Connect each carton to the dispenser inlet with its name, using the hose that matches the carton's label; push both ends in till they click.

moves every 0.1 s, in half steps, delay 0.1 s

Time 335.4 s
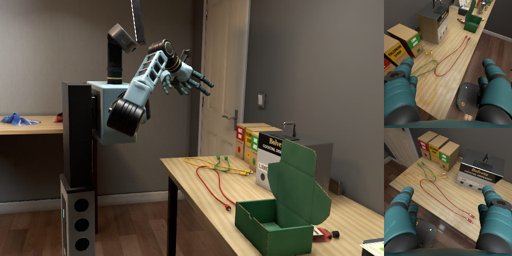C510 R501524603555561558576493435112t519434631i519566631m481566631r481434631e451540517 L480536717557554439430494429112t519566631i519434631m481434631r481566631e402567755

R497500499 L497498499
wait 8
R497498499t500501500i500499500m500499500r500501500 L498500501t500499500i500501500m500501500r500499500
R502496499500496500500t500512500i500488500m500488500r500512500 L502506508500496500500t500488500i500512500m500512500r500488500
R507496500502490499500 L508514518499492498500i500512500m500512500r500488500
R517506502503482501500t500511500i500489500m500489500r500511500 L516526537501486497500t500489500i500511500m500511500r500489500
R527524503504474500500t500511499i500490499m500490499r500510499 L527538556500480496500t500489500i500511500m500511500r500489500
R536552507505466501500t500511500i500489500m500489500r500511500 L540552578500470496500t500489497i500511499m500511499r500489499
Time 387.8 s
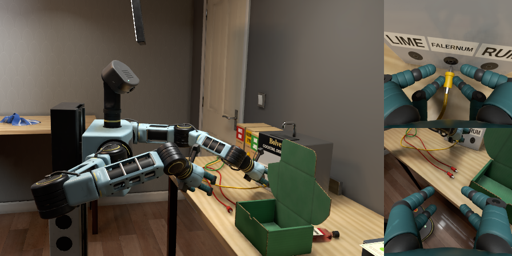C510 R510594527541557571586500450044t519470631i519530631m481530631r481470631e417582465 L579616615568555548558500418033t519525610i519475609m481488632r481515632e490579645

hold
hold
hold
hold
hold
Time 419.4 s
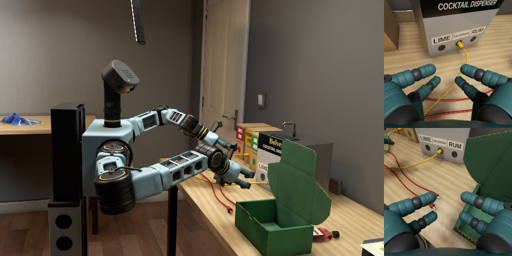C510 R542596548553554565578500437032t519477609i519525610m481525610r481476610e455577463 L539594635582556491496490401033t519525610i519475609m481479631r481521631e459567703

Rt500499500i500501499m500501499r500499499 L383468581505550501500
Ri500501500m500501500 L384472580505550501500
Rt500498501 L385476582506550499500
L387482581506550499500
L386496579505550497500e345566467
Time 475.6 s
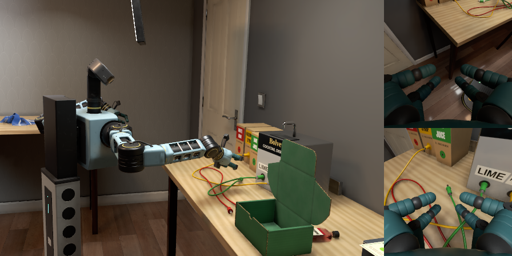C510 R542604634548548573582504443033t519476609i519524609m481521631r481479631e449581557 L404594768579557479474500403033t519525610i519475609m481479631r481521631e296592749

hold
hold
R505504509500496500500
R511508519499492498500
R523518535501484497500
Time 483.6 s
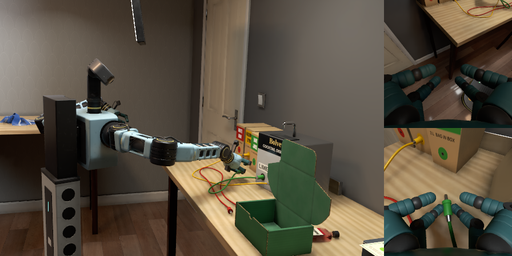C510 R557618664553553567579500438033t519476609i519524609m481512632r481485631e475580573 L404594768579557479474500403033t519525610i519475609m481479631r481521631e296592749

R484446468507544496500
R486446443504540495500
R487452434502534496500
R490464439502526499500
R492476454500518500500
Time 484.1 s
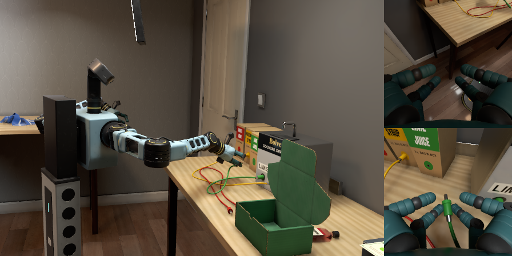C510 R554607656571549551558500419033t519476609i519524609m481512632r481485631e469580568 L404594767579557479474500403033t519525610i519475609m481479631r481521631e296592749

R496486472500510500500
hold
hold
hold
hold
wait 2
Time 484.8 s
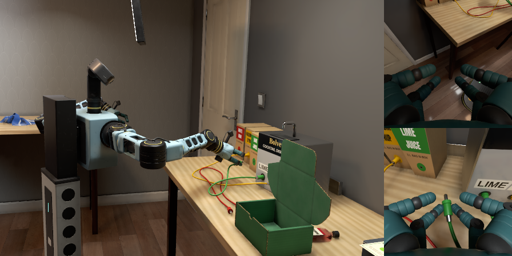C510 R553605652574549547553500415033t519476609i519524609m481512632r481485631e466580565 L404594768579557479474500403033t519525610i519475609m481479631r481521631e296592749

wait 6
B503505498
B507515495
B513526490
B518536487
B522544484
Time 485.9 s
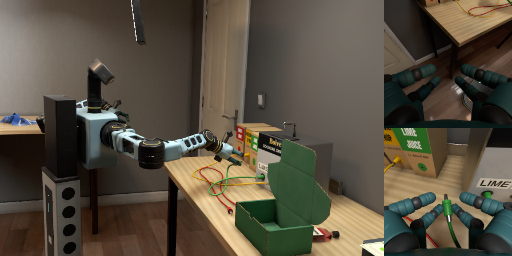C510 R552605654574549546552501415033t519476609i519524609m481512632r481485631e463580570 L405593772579557478473500404033t519525610i519475609m481479631r481521631e296592756

B525550481
B528555479
B530559478
B531560478
B530558478
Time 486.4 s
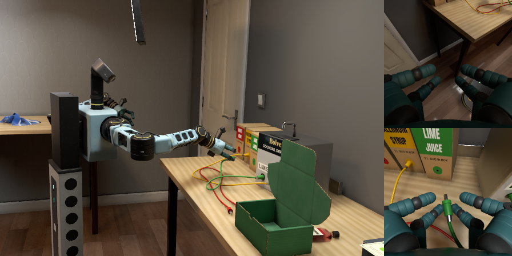C510 R546605672577549540546500411033t519476609i519524609m481512632r481485631e452580594 L407593801577557472466500406033t519525610i519475609m481479631r481521631e299592792

R498498501500502500500 B528555480
B525550481
B522543484
B518535487
B513526491
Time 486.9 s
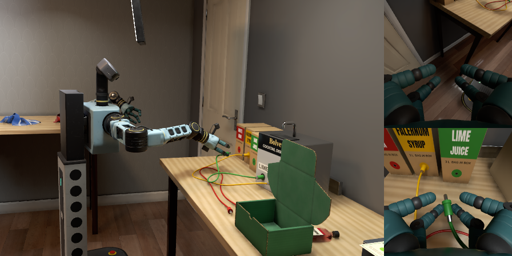C510 R542605691580549534539500408033t519476609i519524609m481513632r481486631e442580620 L412594828575557467460500408033t519525610i519475609m481479631r481521631e304592828

B507515494
hold
hold
hold
hold
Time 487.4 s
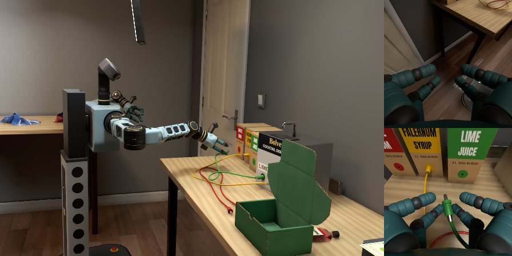C510 R541605696581549532537500407033t519475609i519524609m481513632r481486631e440580627 L414594836574557465458500409033t519525610i519475609m481479631r481521631e305592837

hold
hold
hold
hold
hold
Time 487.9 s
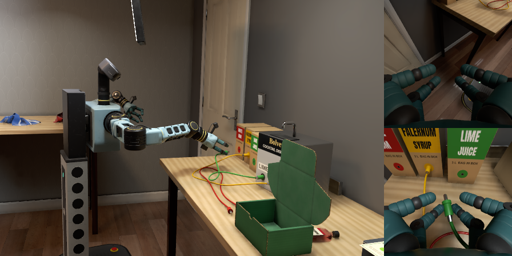C510 R541605696581549532537500407033t519476609i519524609m481513632r481486631e440580627 L414594837574557465458500409033t519525610i519475609m481479631r481521631e305592837

hold
hold
hold
hold
hold
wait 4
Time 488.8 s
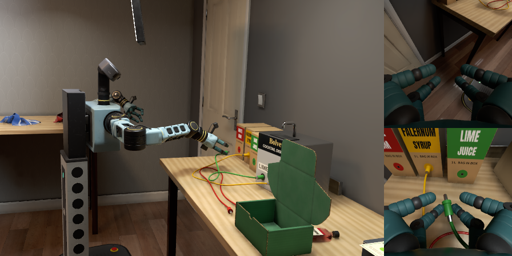C510 R541605696581549532537500407033t519476609i519524609m481513632r481486631e440580627 L414594837574557465458500409033t519525610i519475609m481479631r481521631e305592837

hold
hold
hold
hold
hold
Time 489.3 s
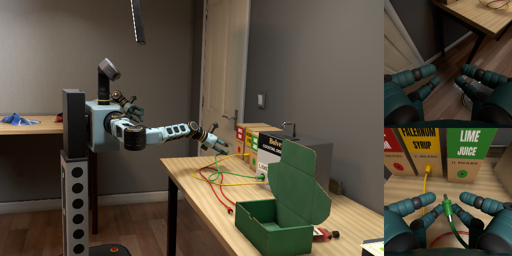C510 R541605696581549532537500407033t519476609i519524609m481513632r481486631e440580627 L414594837574557465458500409033t519525610i519475609m481479631r481521631e305592837

hold
hold
hold
hold
hold
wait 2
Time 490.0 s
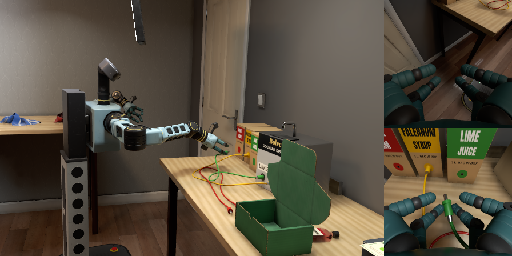C510 R541605696581549532537500407033t519476609i519524609m481513632r481486631e440580627 L414594837574557465458500409033t519525610i519475609m481479631r481521631e305592837

hold
hold
R505500497500504500500
R515502494500510500500
R530506488501518497500
R546512483501526497500
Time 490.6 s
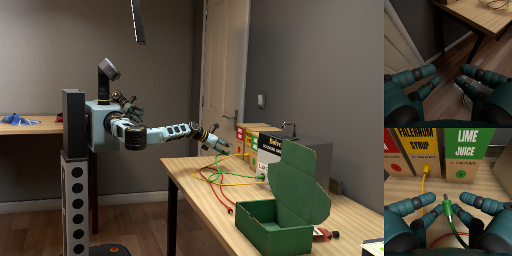C510 R543605696582549530534500406033t519475609i519524609m481513632r481486631e441580627 L414594837574557465458500409033t519525610i519475609m481479631r481521631e305592837

R559522482501530497500
R566530483499530498500
R563536489499524498500
R554538494499518498500
R538532499
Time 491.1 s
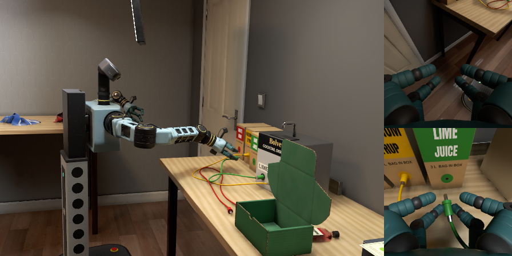C510 R555611692586548515517500401033t519476609i519524609m481513632r481486631e450579632 L415594837574557465458500409033t519525610i519475609m481479631r481521631e305592837

R524524502
R513514502
hold
hold
hold
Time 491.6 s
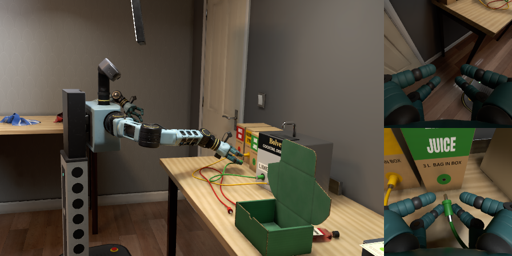C510 R560615692587548512513500401033t519476609i519524609m481513632r481486631e454579636 L414594837574557465458500409033t519525610i519475609m481479631r481521631e305592837

hold
R505498501501502502500
R516500504500502504500
R534502508499504510500
R547502510498506513500
R545502511498506513500
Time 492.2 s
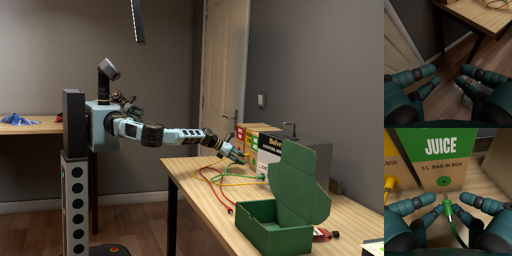C510 R562616693586550511513500401033t519476609i519524609m481513632r481486631e457579638 L414594837574557465458500409033t519525610i519475609m481479631r481521631e305592837

R535500510499504510500
hold
hold
R500498500
hold
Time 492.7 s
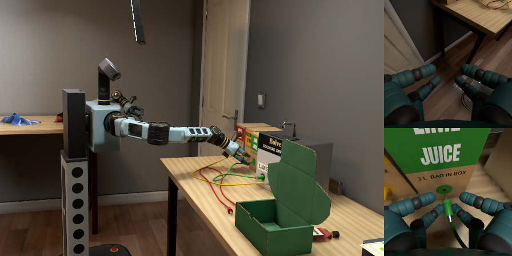C510 R569616694583555508510500401033t519476609i519524609m481513632r481486631e463578644 L414594837574557465458500409033t519525610i519475609m481479631r481521631e305592837

hold
hold
hold
hold
hold
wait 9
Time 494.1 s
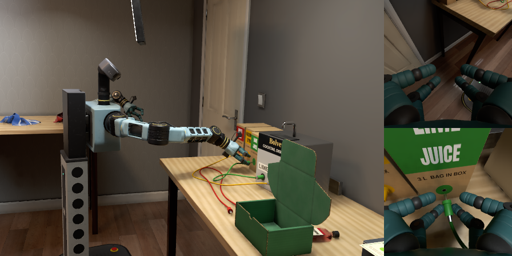C510 R569616694583555508510500400033t519476609i519524609m481513632r481486631e463578644 L414594837574557465458500409033t519525610i519475609m481479631r481521631e305592837

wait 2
R505498501
R511498503
R514498504
R512498505
R511498503
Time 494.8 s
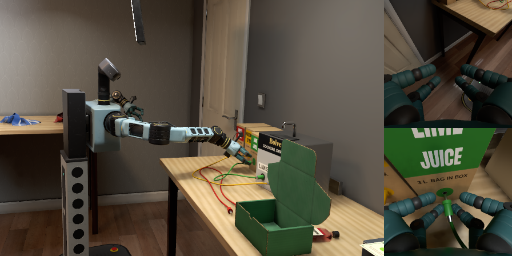C510 R571616695583555508510500401033t519476609i519524609m481513632r481486631e464578645 L414594837574557465458500409033t519525610i519475609m481479631r481521631e305592837

R508498502
R508498502r500505500
Rr500507501
Rr500508501
Rm500486494r500509501
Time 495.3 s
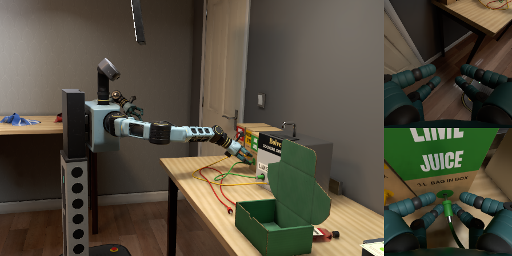C510 R572616695583556508510500401033t519476609i519524609m481513632r481485632e465578646 L414594837574557465458500409033t519525610i519475609m481479631r481521631e305592838

Rr500512499
Rm500485494r500515496
hold
R503502498500502500500r500502497
hold
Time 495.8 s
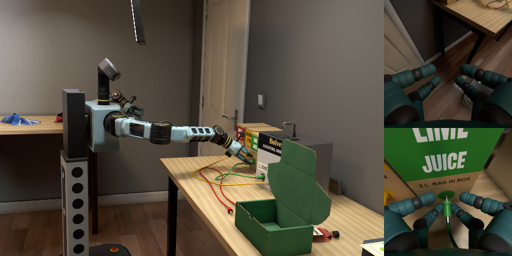C510 R572616696582556509510500401033t519476609i519524609m481511632r481485635e465578647 L414594837574557465458500409033t519525610i519475609m481479631r481521631e305592837

R498500497
R491500496m500489495r500506497
R486500496m500491496
hold
R495500499
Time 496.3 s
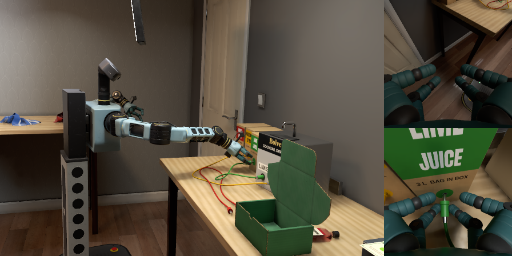C510 R572617695583556508510500400033t519476609i519524609m481507630r481480633e464578646 L415594837574557465458500409033t519525610i519475609m481479631r481521631e305592837

R500500500
R505502501
R508500502
R508498502
hold
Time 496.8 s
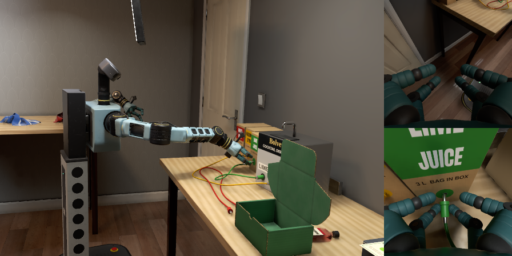C510 R572617695583556508510500400033t519476609i519524609m481507630r481480633e465578646 L414594837574557465458500409033t519525610i519475609m481479631r481521631e305592837

R501498502
hold
hold
hold
hold
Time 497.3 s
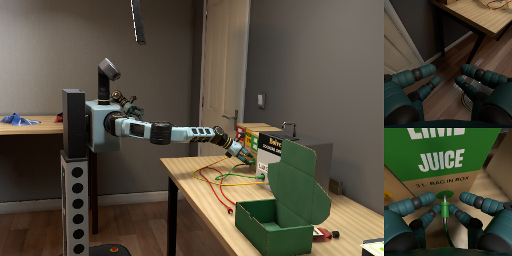C510 R573617695583556508510500400033t519476609i519524609m481507630r481480633e465578647 L414594837574557465458500409033t519525610i519475609m481479631r481521631e305592837

hold
hold
hold
hold
hold
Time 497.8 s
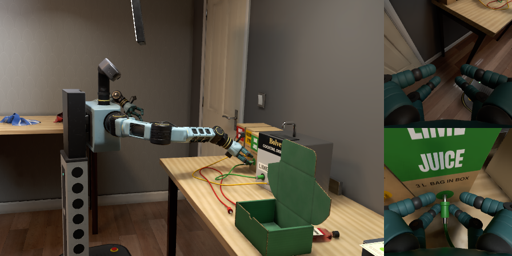C510 R573617695583556508510500400033t519476609i519524609m481507630r481480633e465578647 L414594837574557465458500409033t519525610i519475609m481479631r481521631e305592837

hold
hold
hold
hold
hold
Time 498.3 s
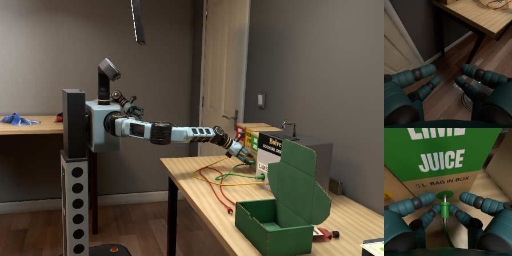C510 R573617695583556508510500400033t519476609i519524609m481507630r481480633e465578647 L414594837574557465458500409033t519525610i519475609m481479631r481521631e305592837

hold
hold
hold
hold
hold
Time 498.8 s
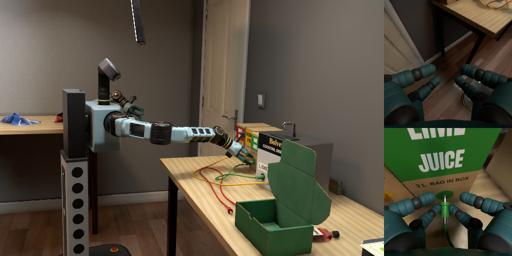C510 R573617695583556508510500400033t519475609i519524609m481507630r481480633e465578647 L414594837574557465458500409033t519525610i519475609m481479631r481521631e305592837

hold
hold
hold
hold
hold
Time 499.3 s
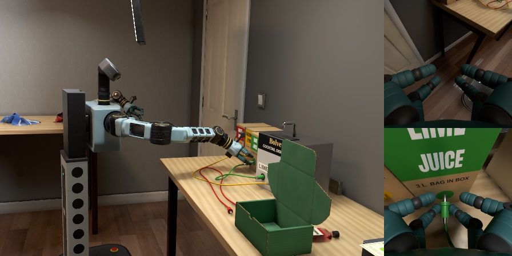C510 R573617695583556508510500400033t519476609i519524609m481507630r481480633e465578647 L414594837574557465458500409033t519525610i519475609m481479631r481521631e305592837

hold
hold
hold
hold
hold
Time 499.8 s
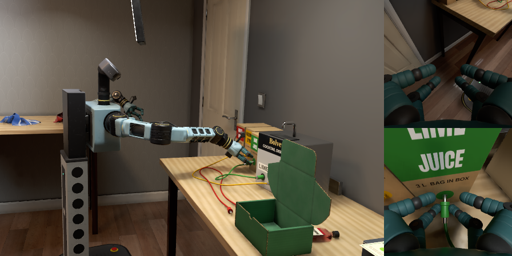C510 R573617695583556508510500400033t519476609i519524609m481507630r481480633e465578647 L414594837574557465458500409033t519525610i519475609m481479631r481521631e305592837

R501498502493494495500
R502498503485486490500
R505498504480482486500
R505498504479480484500
R505498504479478484500
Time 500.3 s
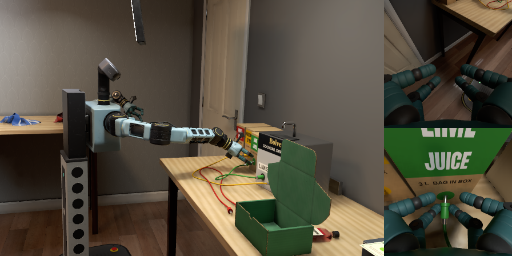C510 R573617696585552510516492402033t519476609i519524609m481507630r481480633e465579646 L414594836574557465458500409033t519525610i519475609m481479631r481521631e305592837

R508498507481478483500r500506498
R517498509486484487500r500505497e506496506
R527498510e516496516
R536498514m500493497r500505497e519496526
R537502516e520500528
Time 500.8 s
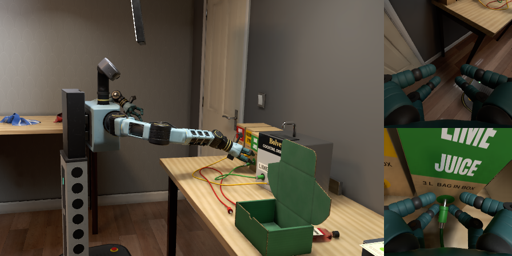C510 R576617696587547514526479406033t519476609i519524609m481508630r481478632e465579646 L414593836574557465458500409033t519525610i519475609m481479631r481521631e305591837

R535498512m500491496r500503499e521500529
R537498509r500501500e522498531
R526498506r500500499e515498522
R515498503e507500512
Rr500501498e504502507
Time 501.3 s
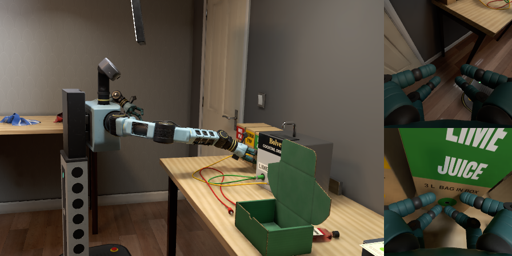C510 R581617699587547514527479406032t519476609i519524609m481500627r481481629e469578652 L414594837574557465458500409033t519525610i519475609m481479631r481521631e305591837

Ri500501501
hold
Rr500501498
R502496499
R496494498
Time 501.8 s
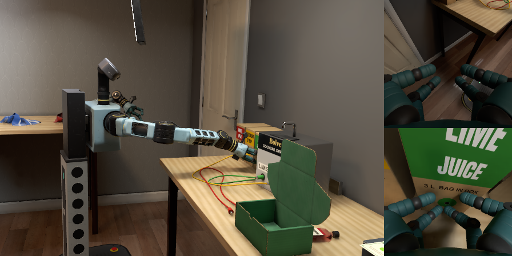C510 R581617699588546514526479406032t519475609i519524608m481500627r481482627e469579652 L414594837574557465458500409033t519525610i519475609m481479631r481521631e305591837

R485488495501500502500
R470482487505500504500
R453476478508500507500
R442470467513500511500
R436470453516500516500
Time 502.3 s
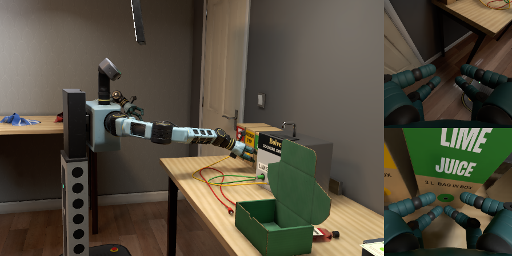C510 R577614697587547516527482405033t519475609i519525609m481500627r481483626e466578648 L415594837574557465458500409033t519525610i519475609m481479631r481521631e305592837

R437472439519498521500
R441482425519496521500
R447488411516494521500
R452498396510492517500
R457504381503488514500
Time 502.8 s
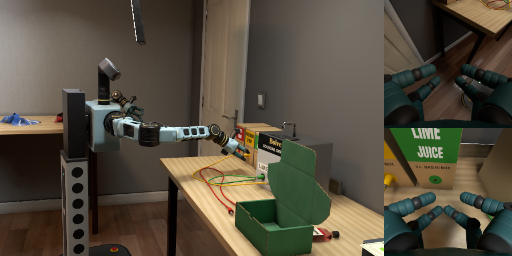C510 R565610683580556523530497405033t519475609i519525609m481499627r481483626e454578636 L414594837574557465458500409033t519525610i519475609m481479631r481521631e305592837

R461508372500488512500
R464510369499488510500
R466510376499488510500e455514477
R469508393498488508500e468514484
R475506415
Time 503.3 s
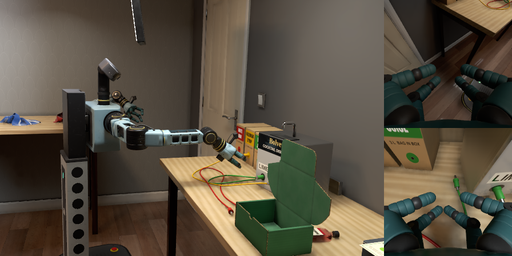C510 R557612657573562530538500407033t519475609i519525609m481499627r481483626e442580628 L414594836574557465458500409033t519525610i519475609m481479631r481521631e305592837

R481506439498494504500
R487504461
hold
hold
hold
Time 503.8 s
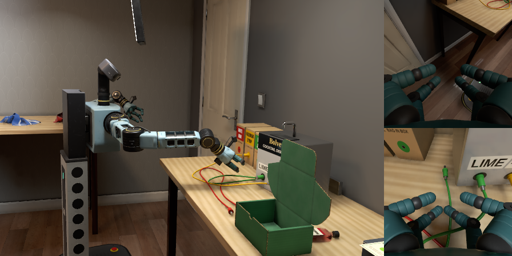C510 R554613647570564532541500409033t519475609i519525609m481499627r481483626e439581626 L414594836574557465458500409033t519525610i519475609m481479631r481521631e305592838

hold
Rm500514504r500499504
hold
Rm500514503r500498503
Rm500513502r500497502
hold
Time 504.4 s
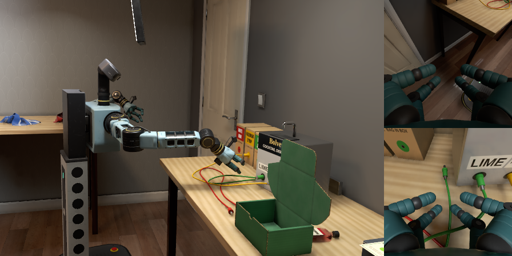C510 R554613647570564531541500409033t519475609i519525609m481513630r481481630e439581626 L414594836574557465458500409033t519525610i519475609m481479631r481521631e305592838

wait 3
Rm500501500
hold
hold
R505504501500496500500
R511512503500494500500
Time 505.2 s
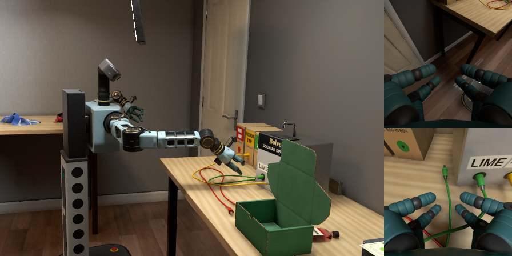C510 R554613647570564531541500409033t519475609i519525609m481521631r481479631e439581626 L414594836574557465458500409033t519525610i519475609m481479631r481521631e305592838

R522526506500490500500
R528536509500488500500
R528540509500488500500
R525540507500490500500
R514538504
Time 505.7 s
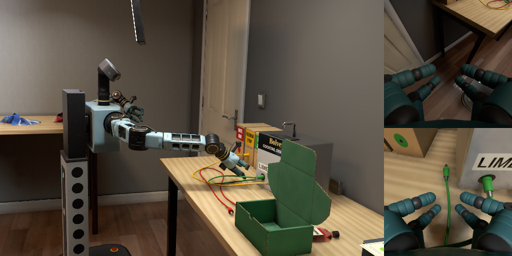C510 R559620649567564537548501412033t519475609i519525609m481521631r481479631e444580629 L415594836574557465458500409033t519525610i519475609m481479631r481521631e305592838

R505532501
R500522500
R497514499
hold
hold
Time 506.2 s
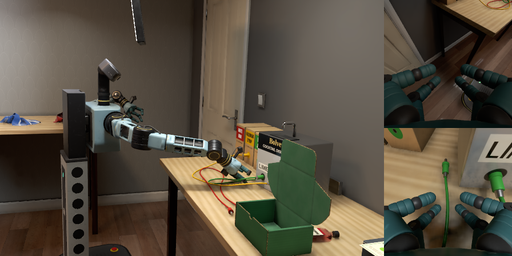C510 R560625649566564538549501413033t519475609i519525609m481521631r481479631e448581631 L414594837574557465458500409033t519525610i519475609m481479631r481521631e305592838

hold
Rm500498500r500512499
Rm500488499
Rr500512499
Rr500509499
Rr500506499
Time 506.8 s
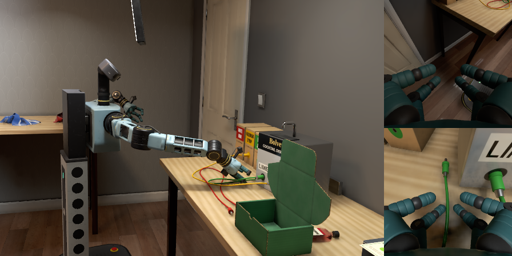C510 R560625649567564538549500413033t519475609i519525609m481517631r481488630e448581631 L414594837574557465458500409033t519525610i519475609m481479631r481521631e305592838

R498500501
hold
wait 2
R493500504
R485500506
R469500511
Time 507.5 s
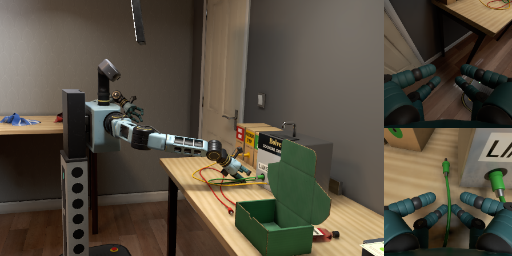C510 R560625649567564538549500413033t519475609i519525609m481512631r481493630e447581631 L414594837574557465458500409033t519525610i519475609m481479631r481521631e305592838

R456500516
R438498521
R428498527e433512472
R422498529
R421498531m500495499
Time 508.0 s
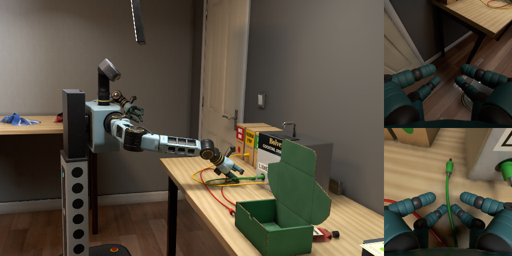C510 R551625652567564537549500413033t519475609i519525609m481512631r481493630e438581626 L415594837574557465458500409033t519525610i519475609m481479631r481521631e305592838

R426498528
R436498525500498500500
R451498519m500495499
R466498513
hold
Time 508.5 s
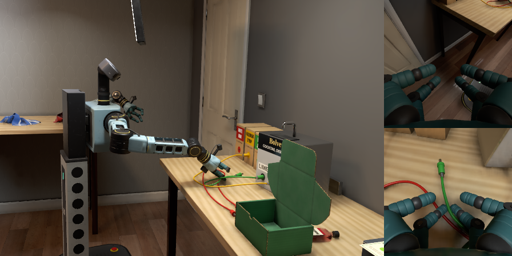C510 R537625658567564537549499413033t519475609i519525609m481511631r481492630e426583622 L414594836574557465458500409033t519525610i519475609m481479631r481521631e305592838

R490498503
hold
hold
hold
Rm500509500r500489501
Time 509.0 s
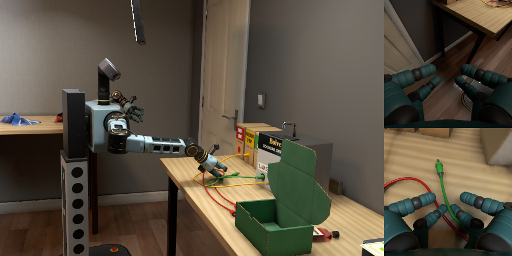C510 R535625659567564538549500413033t519475609i519525609m481511631r481492630e424583622 L414594836574557465458500409033t519525610i519475609m481479631r481521631e305592838

Rm500510500
Rr500488501
hold
hold
Rr500497500
